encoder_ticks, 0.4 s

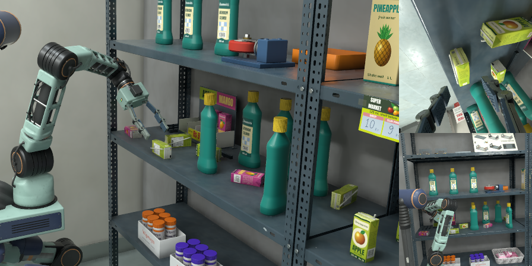R joints 76 23 109 115 -66 95 -48, 429 -100 89, 24 -70 -68, 97 14 20, 67. Torso joints 42. Base. Camera -351 -1632 532, 52 82 -25, 85 -53 3
2917,2312,3290,3353,1297,3127,1497,67,42,0,0,2048

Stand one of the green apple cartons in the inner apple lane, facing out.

2878,2292,3252,3349,1287,3132,1432,67,42,0,0,2048
